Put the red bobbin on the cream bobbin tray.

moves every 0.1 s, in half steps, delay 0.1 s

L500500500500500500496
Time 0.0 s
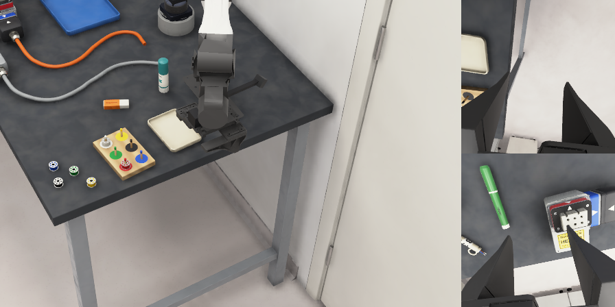C547 R350802689503600501553499415075 L511801543501600500553499415075

L487502500
L469504500500500500489
L441506498
L414510498500500500491
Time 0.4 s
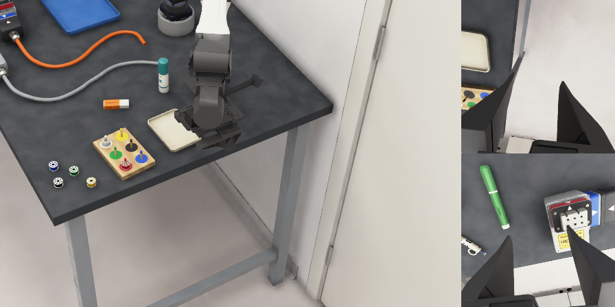C547 R350802689503600501553499415075 L508801543501600499553499415062

L395514498
L390514497503500500491
L384512494
L380510492498500501496
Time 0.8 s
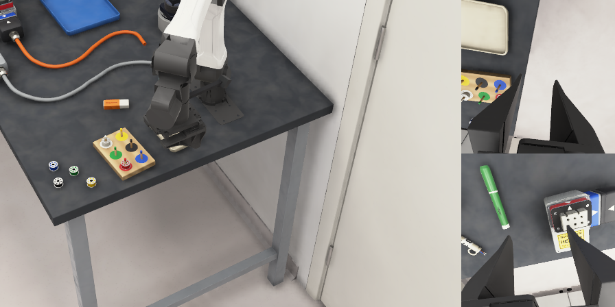C547 R350802689503600501553499415075 L489803543501600501553500415044

L379514493
L383518495
L390526494
L401536495
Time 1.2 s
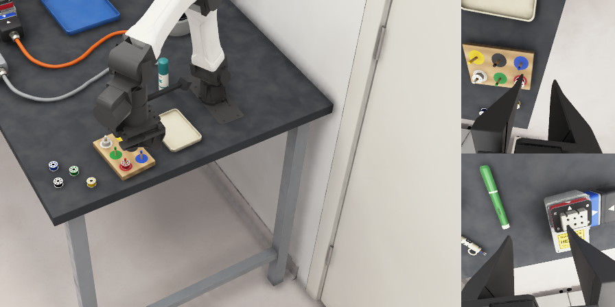C547 R350802689503600501553499415075 L467806543500600500553500415040

L424538497
L448532497
L468520496
hold
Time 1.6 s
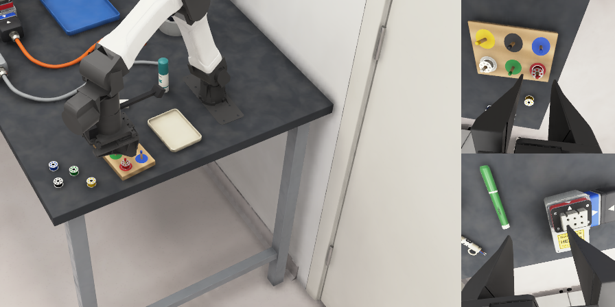C547 R350802689503600501553499415075 L455812543500600500553500415040

hold
hold
L492518494
L492534494497500503500
L495546497
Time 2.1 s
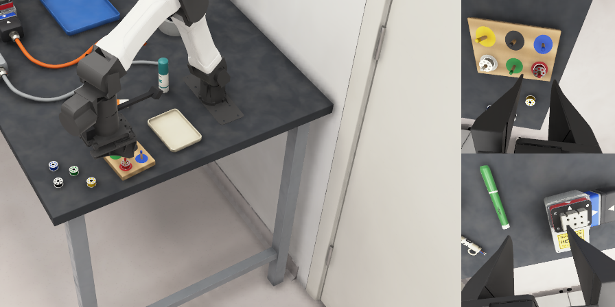C547 R350802689503600501553499415075 L454813542500600500553500415040

L500550503499500498500
L500542506
L500534503
L500524503
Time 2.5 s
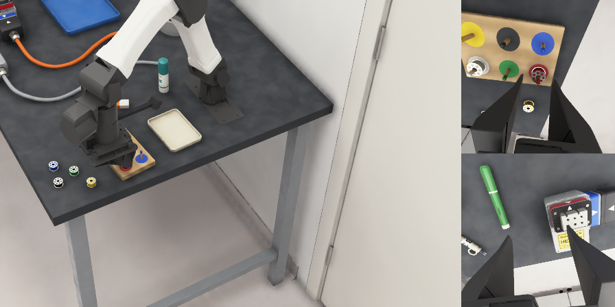C547 R350802689503600501553499415075 L453820541498600498553499415040

hold
hold
hold
L502512506
L504514507502500499460
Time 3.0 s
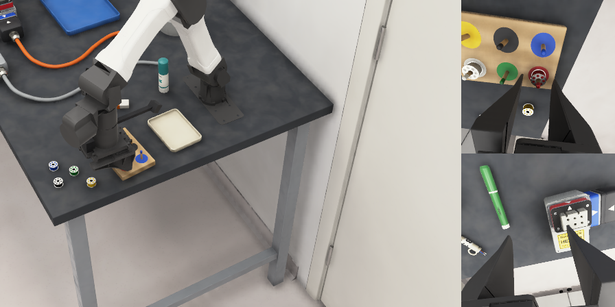C547 R350802689503600501553499415075 L453822541498600497553499415040

L504514507
hold
L498506504500500497500
hold
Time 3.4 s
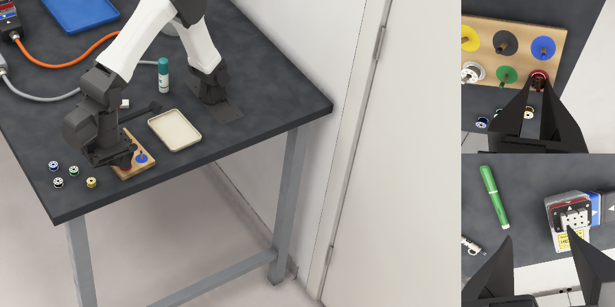C547 R350802689503600501553499415075 L454823542498600498553499415019

L500506503
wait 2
L497496503
L496486498
L495470497
L492458497
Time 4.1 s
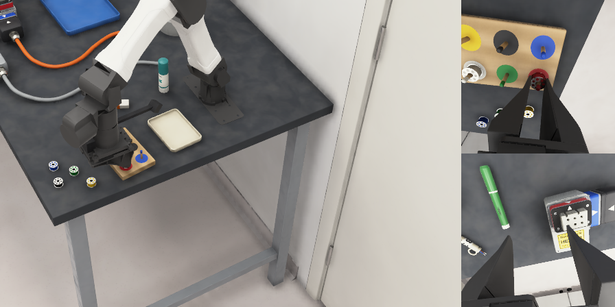C547 R350802689503600501553499415075 L454821542499600498553499415019

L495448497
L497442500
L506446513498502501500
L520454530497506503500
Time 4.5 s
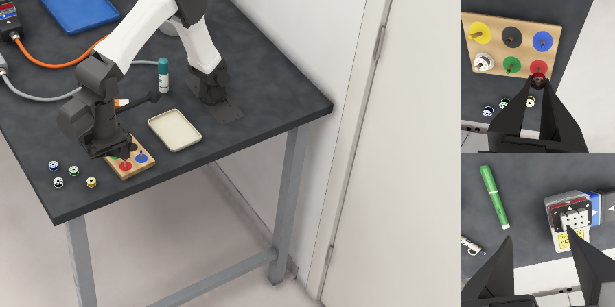C547 R350802689503600501553499415075 L454814542501600500553499415019

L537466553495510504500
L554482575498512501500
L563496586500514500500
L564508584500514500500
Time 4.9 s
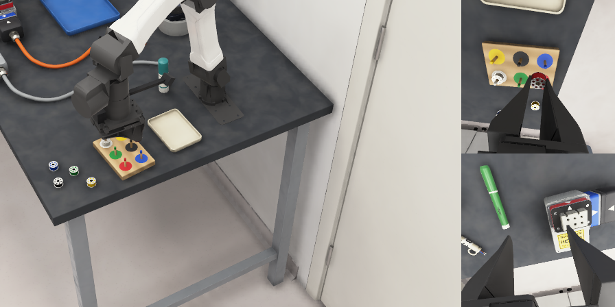C547 R350802689503600501553499415075 L461809552499600499549499413019

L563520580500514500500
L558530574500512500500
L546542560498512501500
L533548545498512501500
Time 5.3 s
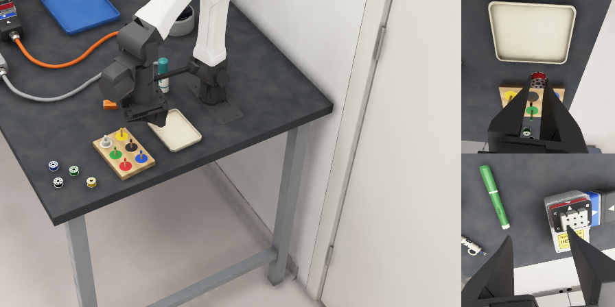C547 R350802689503600501553499415075 L473812567500600499542499409019

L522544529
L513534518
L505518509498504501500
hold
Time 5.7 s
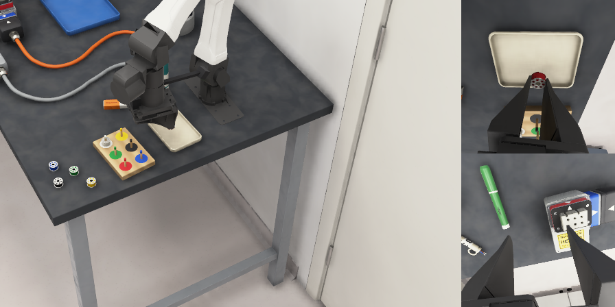C547 R350802689503600501553499415075 L477820571500600499539499408019

hold
L498514501496504511500
L497524500491504521500
L497528500489502528500
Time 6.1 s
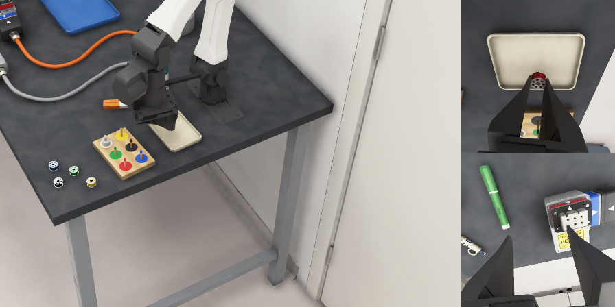C547 R350802689503600501553499415075 L477821572496600498538499407019

L496524498488500526500
L497520500491500521500
L498516501495500512500
L500510503498500507500
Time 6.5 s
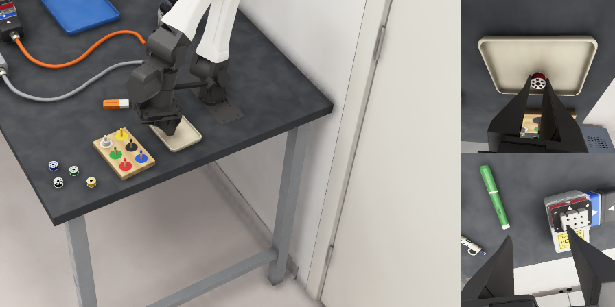C547 R350802689503600501553499415075 L476825571482598491538499407019

hold
hold
L500502503
L501494502500502503514
hold
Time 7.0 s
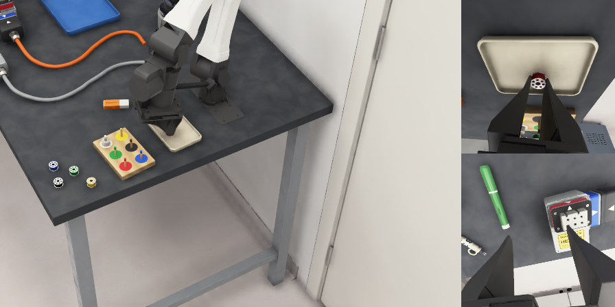C547 R350802689503600501553499415075 L476825571481598490538498407019

L498494501
hold
L498494501
L500478500
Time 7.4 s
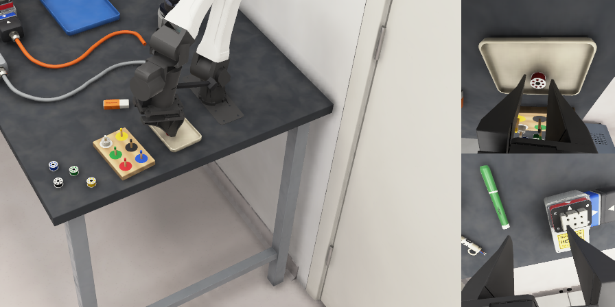C547 R350802689503600501553499415075 L477825572481598490537498407033

L497458500501500502523
L492428494
L487410488498500504531
L487406485
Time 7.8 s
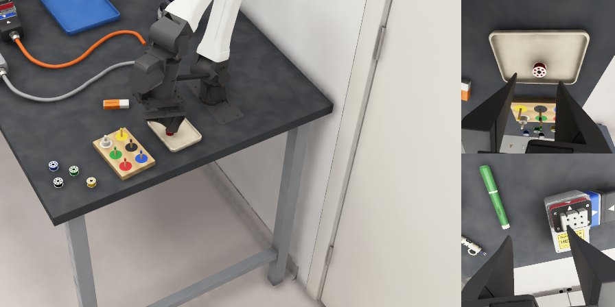C547 R350802689503600501553499415075 L477816572481598491537499407067

L491418487
L493446492
hold
L500492500503500500500
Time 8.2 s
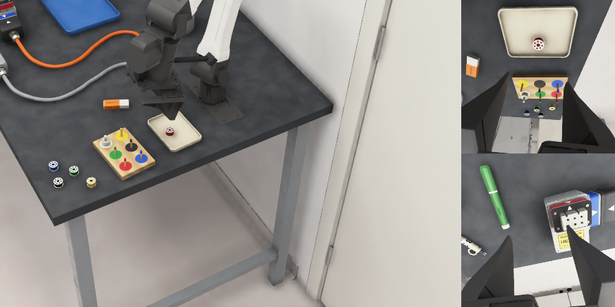C547 R350802689503600501553499415075 L475804569480597490537498407075

L499496498
hold
hold
hold
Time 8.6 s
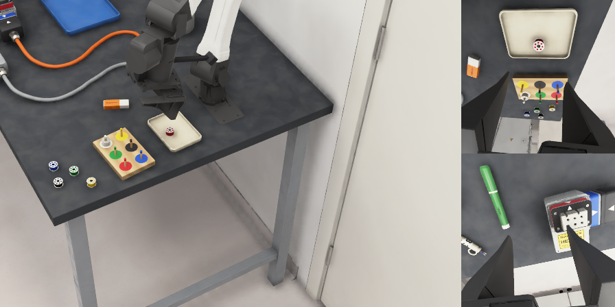C547 R350802689503600501553499415075 L475804570481598491538499407075

hold
hold
hold
hold
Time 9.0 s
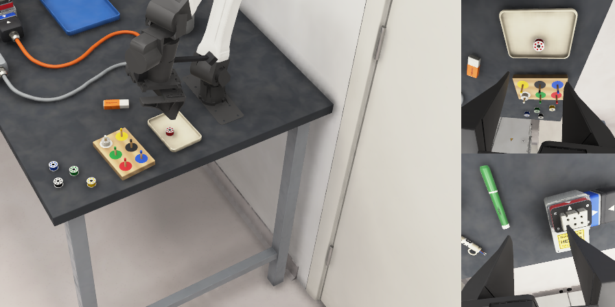C547 R350802689503600501553499415075 L475804570481598491538499407075

hold
hold
hold
hold
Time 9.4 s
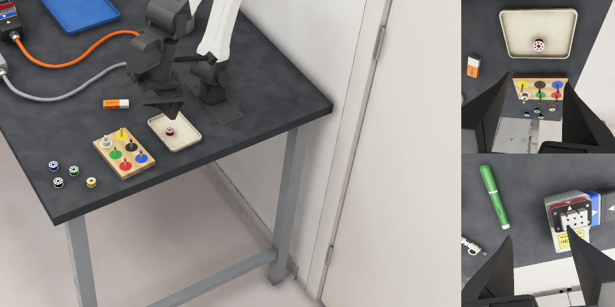C547 R350802689503600501553499415075 L475804570481598491538499407075

done
